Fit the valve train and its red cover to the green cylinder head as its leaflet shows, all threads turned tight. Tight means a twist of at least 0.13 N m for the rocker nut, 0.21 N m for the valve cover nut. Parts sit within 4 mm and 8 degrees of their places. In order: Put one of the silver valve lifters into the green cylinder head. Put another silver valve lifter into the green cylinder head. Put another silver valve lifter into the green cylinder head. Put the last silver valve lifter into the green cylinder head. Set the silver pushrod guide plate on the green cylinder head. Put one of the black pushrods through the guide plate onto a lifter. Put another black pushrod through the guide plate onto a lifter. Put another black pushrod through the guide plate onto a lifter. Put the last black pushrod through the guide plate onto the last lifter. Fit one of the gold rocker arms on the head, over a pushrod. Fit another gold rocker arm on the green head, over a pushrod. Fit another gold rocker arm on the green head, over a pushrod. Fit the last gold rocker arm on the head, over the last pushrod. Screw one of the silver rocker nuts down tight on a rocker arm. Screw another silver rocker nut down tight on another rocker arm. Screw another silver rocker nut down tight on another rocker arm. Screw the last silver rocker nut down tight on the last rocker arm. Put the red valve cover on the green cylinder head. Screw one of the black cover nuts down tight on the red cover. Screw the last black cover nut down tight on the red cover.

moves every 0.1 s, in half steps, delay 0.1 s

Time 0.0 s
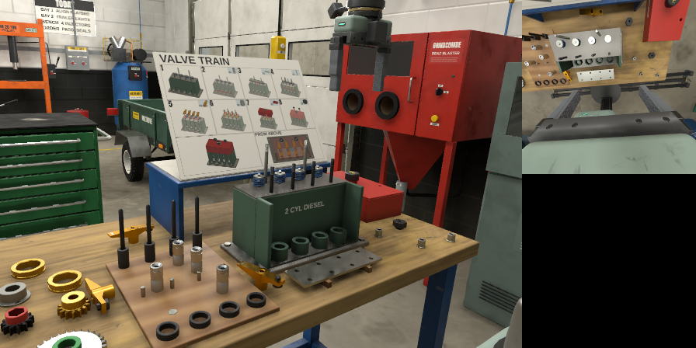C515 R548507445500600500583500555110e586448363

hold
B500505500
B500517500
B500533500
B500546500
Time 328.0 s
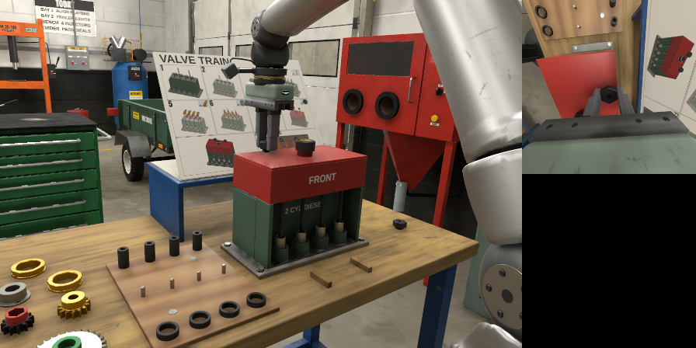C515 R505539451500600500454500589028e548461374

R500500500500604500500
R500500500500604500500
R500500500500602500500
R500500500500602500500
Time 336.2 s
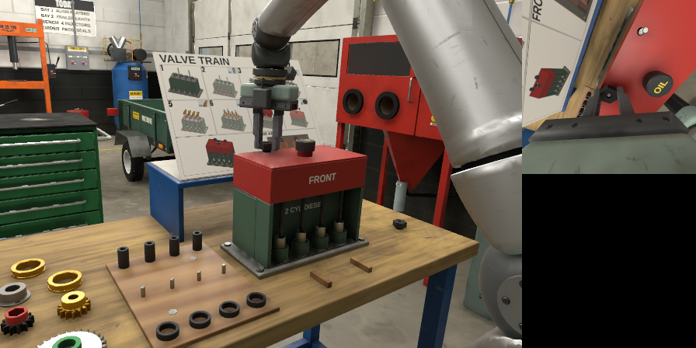C515 R505539451500600500586500449028e535461368

R502500501500604500500
R500500500498602499500
R500500500498602499500
R500502500500604500500
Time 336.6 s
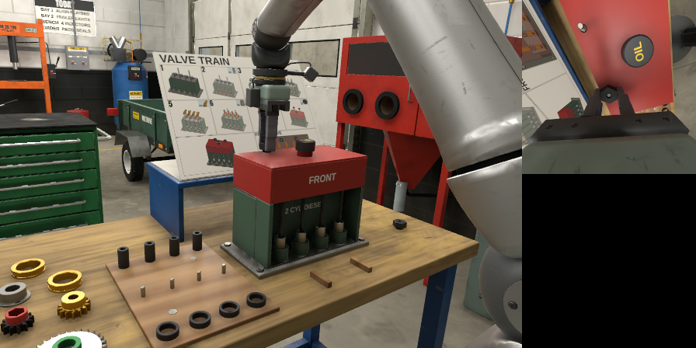C515 R506539451500600500524500403028e531462366

R500500500500604500500
R500500500500596500500
R500500500500564500500
R500500500500530500511
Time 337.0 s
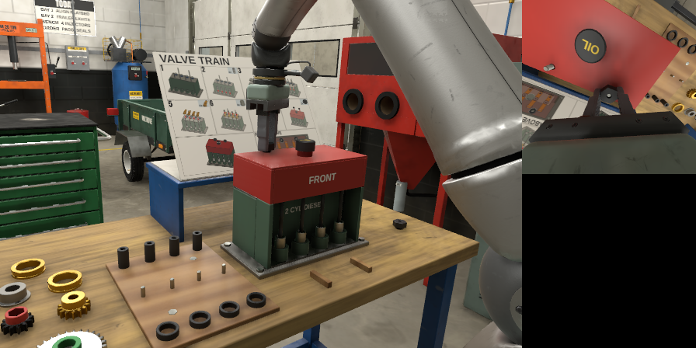C515 R505539451500600500452500412028e527463365

R500500500500510500500
hold
hold
R500500500500492500500
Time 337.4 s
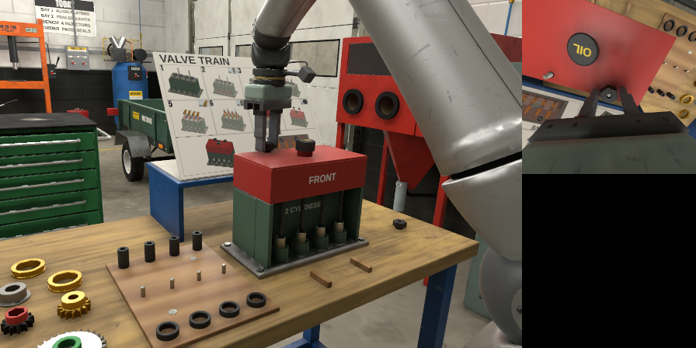C515 R505539451500600500445500416039e526463365

R500500500500454500500
R502500501500414500500
R502500501500396500500
R500500500500394500500
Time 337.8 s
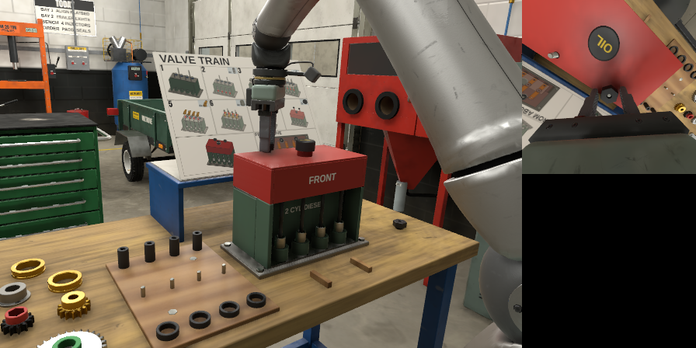C515 R506539451500600500487500401039e528463365

R500500500500394500500
R500500500500392500500
R500500500500392500500
R500500500500394500500
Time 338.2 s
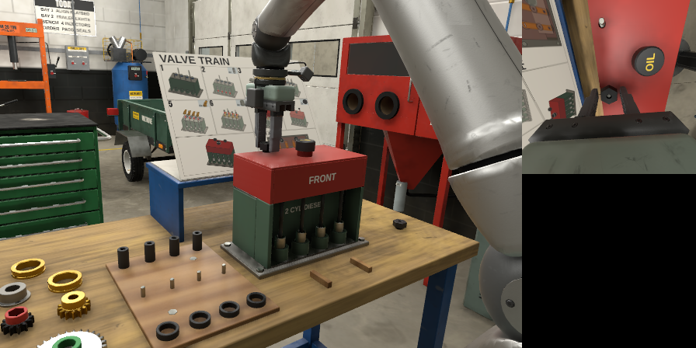C515 R506539451500600500564500423039e533462367

R500500500500394500500
R500500500498392499500
R498500499498394499500
R499500502500394500500
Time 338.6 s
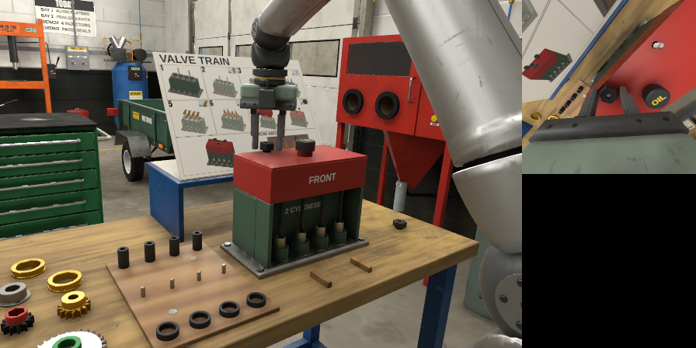C515 R506539451501600500600499496039e537461369

R500500500500392500500
R500500500500392500500
R498500499499394502500
R500500500500394500500
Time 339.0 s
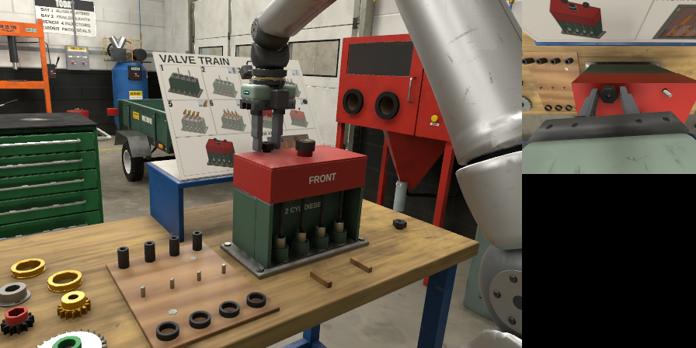C515 R505539451500600500571500571039e541461370

R500500500500394500500
R501500498500392500500
R500500500500392500500
R500500500500400500500
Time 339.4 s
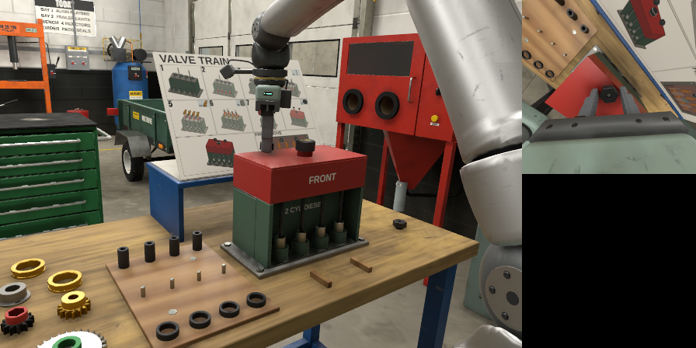C515 R506539451500600500496500600039e545461372

R500500500500434500500
R501500498500470500500
R498500499500490500500
hold
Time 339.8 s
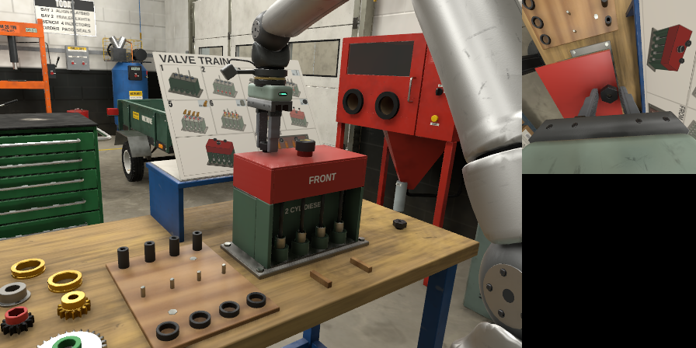C515 R505539451500600500455500589039e548461373

hold
R500500500500500500460
hold
hold
hold
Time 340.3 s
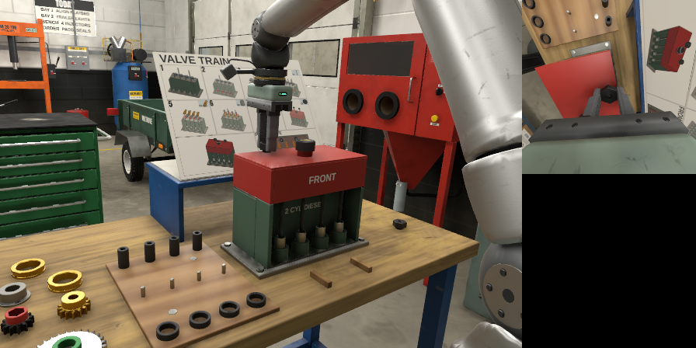C515 R505539451500600500455500589028e548461373

R500500500500508500500
R500500500500546500500
R500500500500588500500
R500500500500606500500
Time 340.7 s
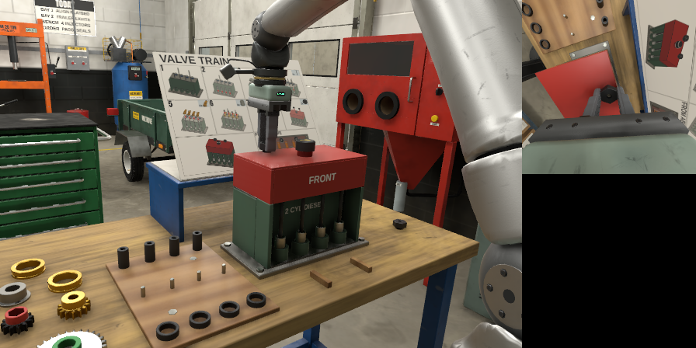C515 R505539451500600500469500595028e547461373

R500500500500606500500
R500500500500606500500
R500500500500608500500
R500500500500608500500
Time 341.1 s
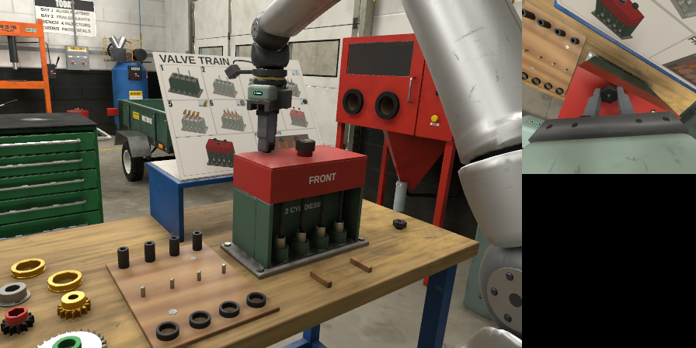C515 R505539451500600500548500588028e543461371

R500500500500608500500
R502500501500608500500
R500500500500608500500
R500500500500608500500
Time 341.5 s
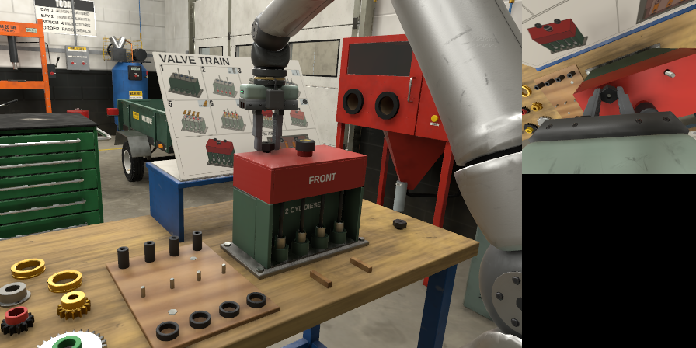C515 R505539451500600500597500523028e539461370

R500500500500606500500
R500500500500606500500
R500500500500608500500
R500500500500608500500
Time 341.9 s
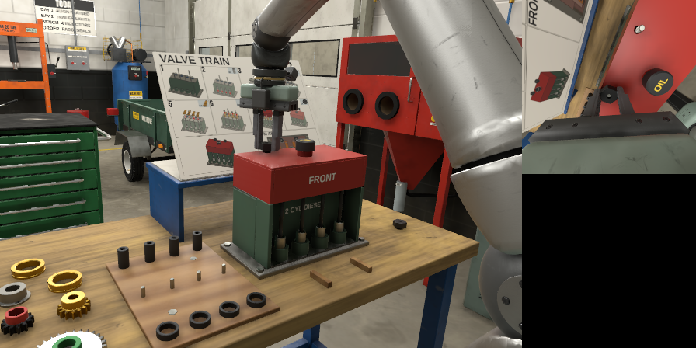C515 R505539451500600500583500444028e535461368

R500500500500606500500
R500500500500590500500
R500500500500570500500
R500500500500542500500
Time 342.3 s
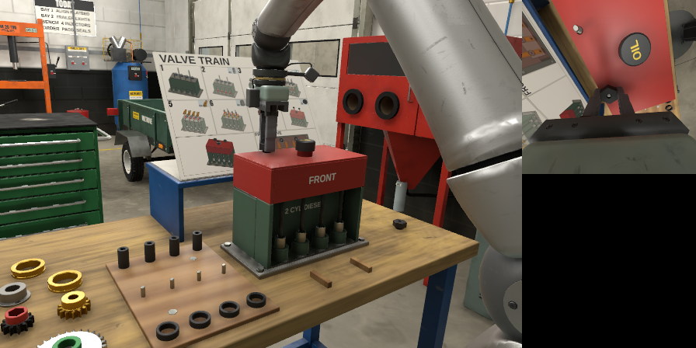C515 R506539451500600500521500402028e531462366

hold
hold
R500500500500502500511
hold
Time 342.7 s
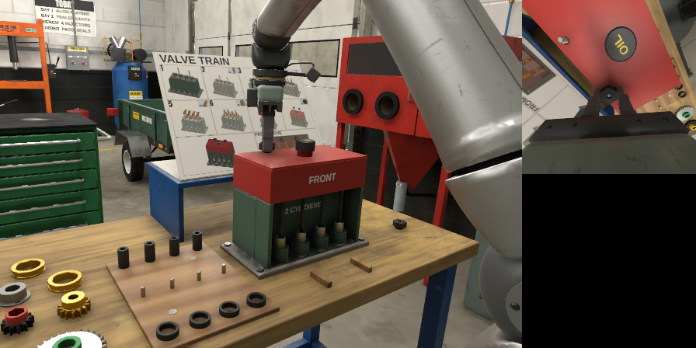C515 R506539451500600500503500400028e530462366

hold
hold
hold
hold
R504478501
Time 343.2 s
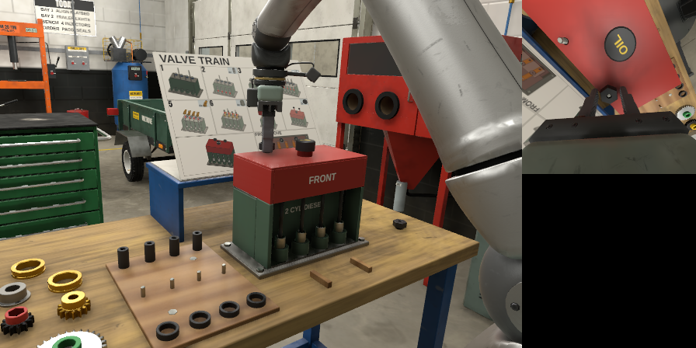C515 R506539451500600500502500400039e530462366

R512456504500494500500
R543450513500472500500
R570456523500452500500
R587460528500442500500
